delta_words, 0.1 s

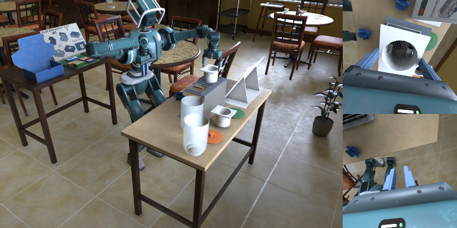R -163 701 1687, 0 100 0, -56 0 -83, 22. L 274 712 1805, 0 100 0, 83 0 -56, 105. Base. Camera 1009, 0 51 86, 100 -1 0

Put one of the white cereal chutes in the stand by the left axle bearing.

R right 0 L left 1 down 26 away 1 tipaway 0 close 10 B500500500
